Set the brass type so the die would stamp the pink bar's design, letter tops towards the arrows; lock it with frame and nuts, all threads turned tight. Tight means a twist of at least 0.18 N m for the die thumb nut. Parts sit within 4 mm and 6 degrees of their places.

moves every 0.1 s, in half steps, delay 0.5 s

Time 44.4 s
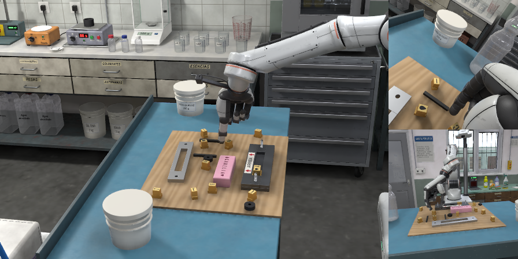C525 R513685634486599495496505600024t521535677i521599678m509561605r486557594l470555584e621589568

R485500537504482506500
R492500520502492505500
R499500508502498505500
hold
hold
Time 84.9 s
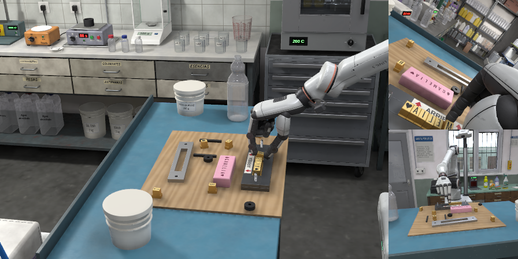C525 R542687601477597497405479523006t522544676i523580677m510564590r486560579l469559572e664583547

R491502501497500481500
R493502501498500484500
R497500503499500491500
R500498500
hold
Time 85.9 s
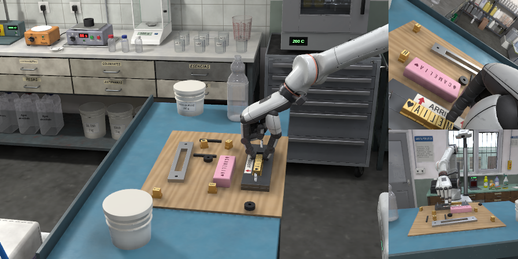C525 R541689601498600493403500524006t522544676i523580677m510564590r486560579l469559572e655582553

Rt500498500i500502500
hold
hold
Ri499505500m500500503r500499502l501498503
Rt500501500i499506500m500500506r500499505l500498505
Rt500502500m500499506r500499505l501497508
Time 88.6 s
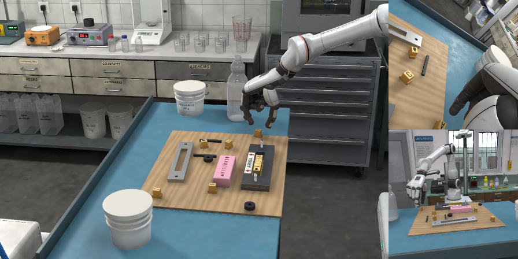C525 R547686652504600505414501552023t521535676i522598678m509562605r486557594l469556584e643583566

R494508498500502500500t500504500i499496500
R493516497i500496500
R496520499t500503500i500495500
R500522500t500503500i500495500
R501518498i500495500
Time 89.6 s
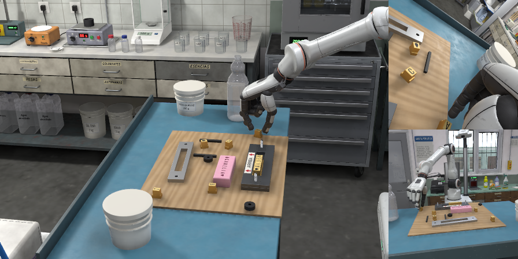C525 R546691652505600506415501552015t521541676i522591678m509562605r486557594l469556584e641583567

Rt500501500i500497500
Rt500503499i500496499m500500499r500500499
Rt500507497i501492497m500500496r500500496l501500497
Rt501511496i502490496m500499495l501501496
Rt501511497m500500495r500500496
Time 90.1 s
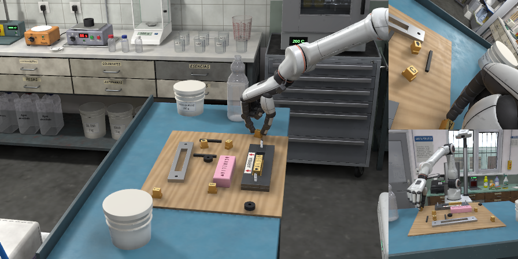C525 R546692652504600505415501552006t522546677i523584678m509562605r486557594l469556584e640584568

R501494498t501512497i501490497m500500495r500500496l501501496
R501480498i501490497m500500496r500500496
R501462498500502500500m500500496r500501496l501501497
R501444492500506500500t501510498i502489497m500500496r500501496l500501497
R502442486499510502500
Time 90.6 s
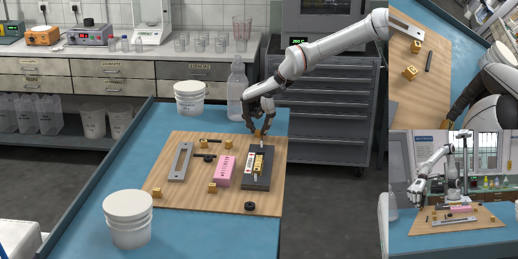C525 R546692652504600505415501552004t521547676i523582678m509561600r486557590l470557581e640584568

R500452478501514503500m500500496r500501496l500501497
R500470472501516503500t501511497m500500496l500501497
R499486470501518503500
R500496468500520504500m500501497r499502498
R498500467500520504500
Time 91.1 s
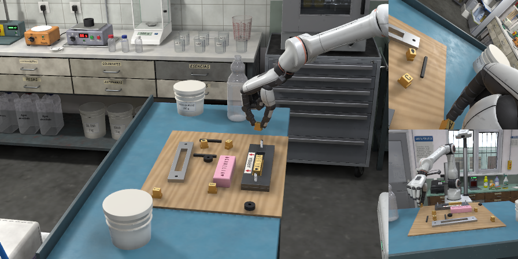C525 R546684651503600505417500555004t521547677i523582678m509562595r486558584l470558576e643583565

R500500468500520504500
R501498466500520504500
R501498466500520504500
R500500468500522506500
R500500468500524506500
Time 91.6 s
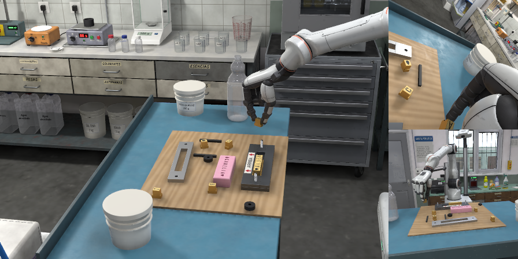C525 R545678643500600506427496568005t521547677i523582678m509563590r486560580l469559573e649582558

R501500466500526506500
R500498468501528509500
R500500468500534511500
R500498468499540513500
R501500466498546514500
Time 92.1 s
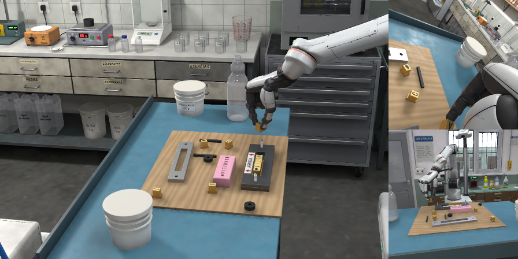C525 R545678633496600507444492583005t521547677i523582678m509563589r486560580l469559573e655582554

R501500466497554518500
R500500468493564519500
R500500468488574519500
R500502468483580517500
R500504468478582513500
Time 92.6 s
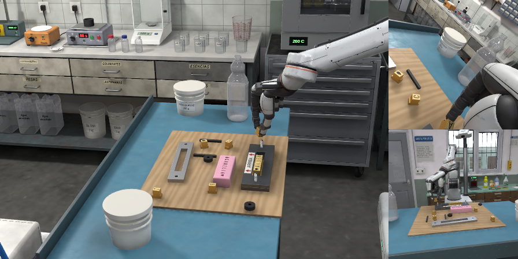C525 R544678624487599510477487596005t521547677i523582678m509563589r486560580l469559573e656582554

R499504470473584509500
R497504471467588506500
R497508471464594505500
R499512471460596503500
R500514474460596503500t502511497m500501500r500501499
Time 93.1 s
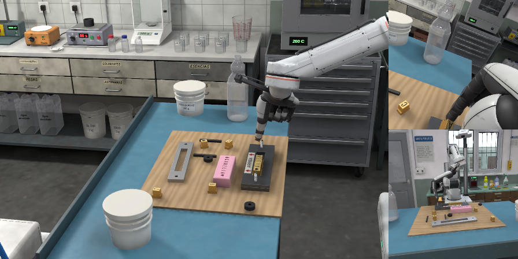C525 R544678616478597514547498588005t521547677i523582678m509563589r486560580l469559573e643582557

R499512480464590505500
R500510485474566505500
R501504492483540504500
R501500496
hold
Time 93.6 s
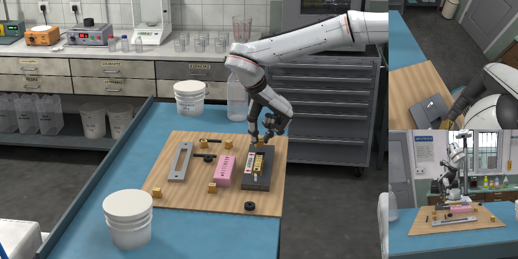C525 R544680608480598503597519517005t521547677i523582678m509563589r486560580l469559573e622588564

R501498498497500501500
hold
R502500501
R504504501499500502500
R506508500
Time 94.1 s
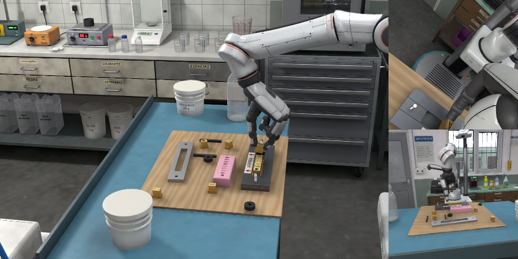C525 R543682605478598499596521480005t522547677i523582678m510564589r486561580l469559573e619590569

R506508500499502502500
R504508501
R502510501
R503510499
R501508496
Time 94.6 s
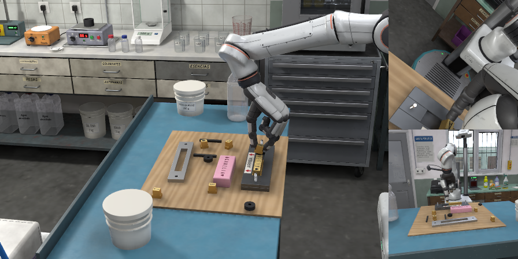C525 R544683605477597498595522480005t522547677i523582678m510564589r486561580l469559573e619590569

R501506496
R503508497
R504506500498500499500
R506502500499500497500
R504500501499500493500
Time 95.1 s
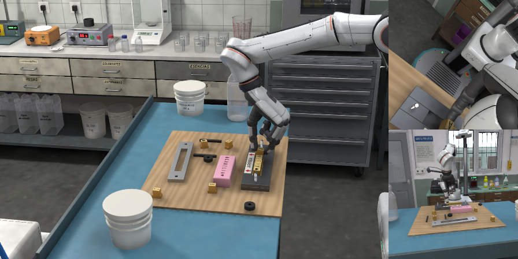C525 R544686605477597498595522479005t522547677i523582678m510564589r486561580l469559573e619590569

R498502499497500486500
R494504500496500483500
R492506499497500481500
R492504499497500481500
R492504499497500481500
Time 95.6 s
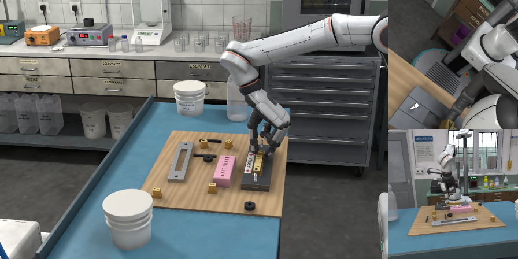C525 R545688605479598497596520479005t522547677i523582678m510564589r486561580l469559573e617590570

R494502500497500486500
hold
hold
Rt502510497i501491497
Rt501504499i501496499
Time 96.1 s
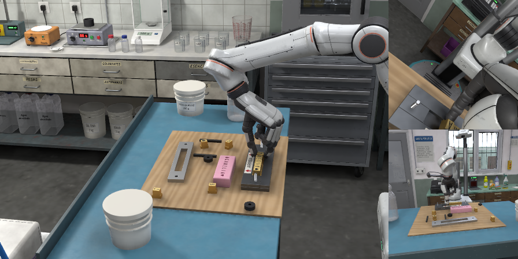C525 R543689605496600493598502478005t522547677i523582678m510564589r486561580l469559573e605598574

Rt500499500i500501500
hold
Rt500499500i500502500
Rt500498500i500503500
Rt500496500i499505500
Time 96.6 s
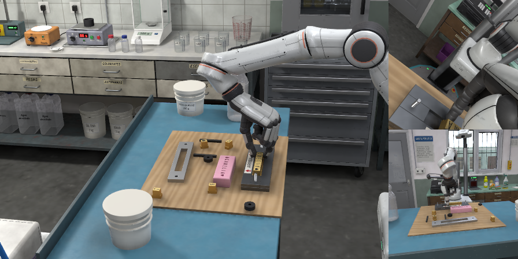C525 R543689605499600493598499479006t522546677i523582678m510564589r486561580l469559573e603599574

R503500499t499496500i498508500m500497505r500499502l501497504
Ri498507500m500499505r500497509l501496505
Rt499498500i498506500m499499510r500498506l501498508
Rt499497500i498505500m499500507r500499504l501499505
R502494501t500490500i499510500m500500504r500500503
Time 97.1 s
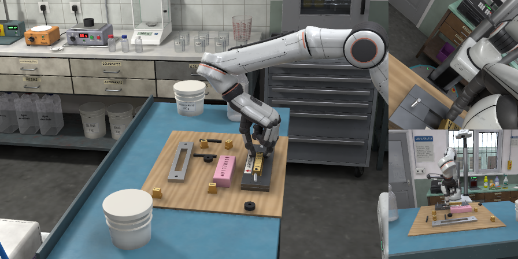C525 R543689605499600493598499479009t522544677i523584678m509564589r486561580l469559573e603599574

R502486501502498501500t500489500i499510500m500500503l500500503
R497476507505490504500t500495500i500505500m500500503r500500503
R490468515506480507500t500501500i500499500r500500503l500500503
R480472529513468512500t500503500i500496500m500500503r500500503l501500502
R471482540519458516500i500497500m500500503r500500503
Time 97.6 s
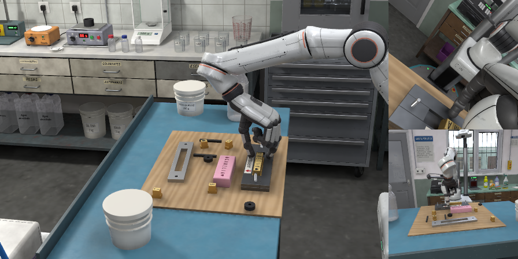C525 R543689604499600493598499479017t521540677i521594678m509562599r486558587l470556580e604599574

R466490547524450516500t500501500m500500503r500499502
R462496552526442515500t500501500
R459504555529434509500
R459508555530430506500i500499500
R461512549532436502500
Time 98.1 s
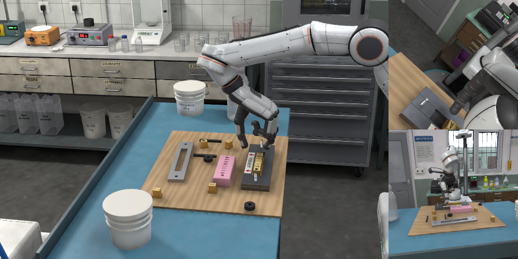C525 R539683610493600499600507498025t521534677i521600678m509562603r486558592l470555584e606597572

R468512543530446501500
R477512532523462503500
R485508520514476503500i500499500
R494504510508488501500
hold
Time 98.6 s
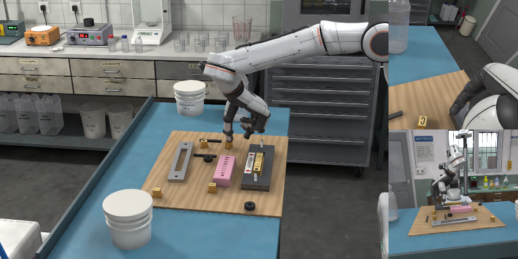C525 R526684626480597516580507560024t521535677i521599678m509561605r486557593l470556584e612592566

hold
hold
hold
R502506505501498503500t500501500i500498500
R503512510t500505500i500495500
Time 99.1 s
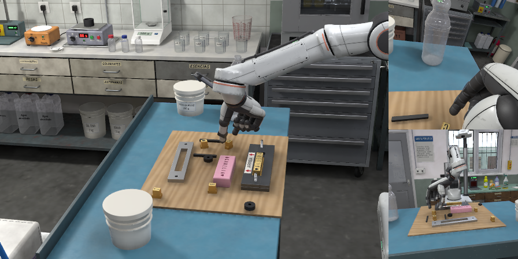C525 R521687632476595522565499576024t521535677i521599678m509561605r486557593l470556584e614591565

R504518506i500495500
R504520501t500505500i500494500
R502518501t500505500i500494500
R502512501i500494500
Rt500504500i501494500
R503500499t500504500i501494500
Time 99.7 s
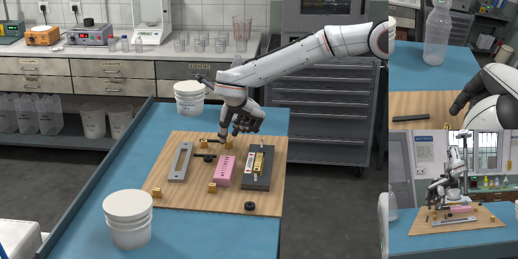C525 R521688633474594522565500576020t521537677i521596678m509561605r486557593l470556584e614592565

Rt500505500i501494500
Rt499505500i500494500
Rt500501499i500498499
Rt500505498i500494498m500500499r500500499l500500499
Rt501509497i501491497m500500495r500500496l501500496
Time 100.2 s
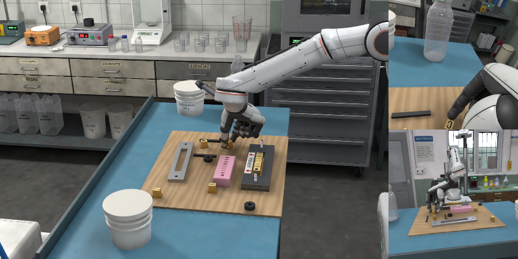C525 R521692633474594522565500576009t522544677i522587678m509562605r486557593l470556584e612592566

Rt501511497i501490497
Rm500500495r500500496l501501496
R502496501t501511497i502490497m500500496r500500496l501501496
R502484501500498500500m500500496r500500496
R503470499500496500500m500500496r500501496l500501497
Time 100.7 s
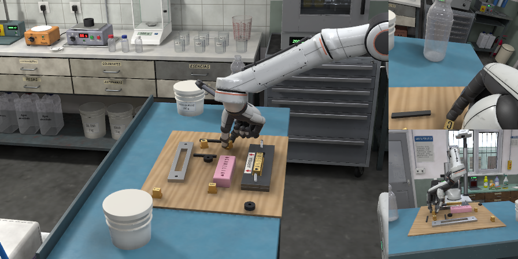C525 R521693633474594522565500576005t521546676i522583678m509562605r486557593l470556584e612592566

R505456498499484497500m500500496r500501496l500501497
R508450497500470494500m500500496r499501496l500501497
R510458496503454493500m500500496r499501496l500501497
R514472493503440493500m500500496
R516486491505434493500m500501497r500502498l500501498
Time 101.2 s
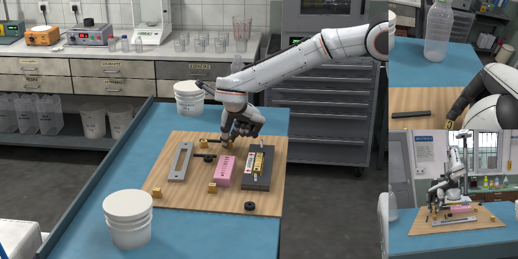C525 R521691633474594522564500577004t521547676i523583678m509562597r486557586l470557578e614591565

R514492491507432494500
R515498489508432497500
R516498487507434499500m500501499r499502499
R518498488506440500500
R515498489506444500500
